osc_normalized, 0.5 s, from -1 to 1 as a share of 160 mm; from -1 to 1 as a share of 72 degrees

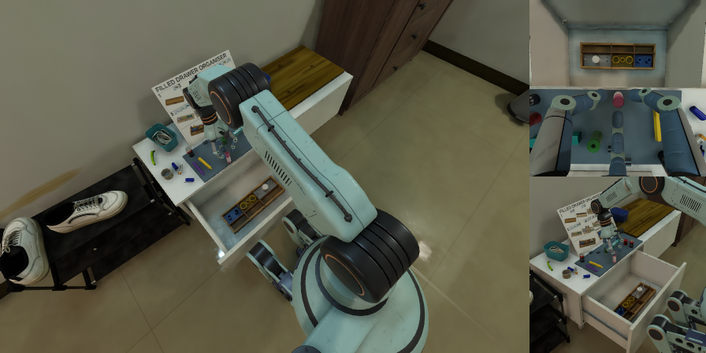R 547 -52 331, -38 0 -93, 46 87 -19, 35, tips 0 -26 146, 22 13 146, -22 13 146. Base. Camera 72 167 1051, 34 -32 -89, -68 -73 0

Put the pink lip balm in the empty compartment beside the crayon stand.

[0.000, 0.002, -0.044, 0.000, 0.000, 0.000, 0.78, 0.000, 0.058, -0.015, -0.067, -0.044, -0.023, 0.062, -0.039, -0.018, 0.000, 0.000, 0.000]
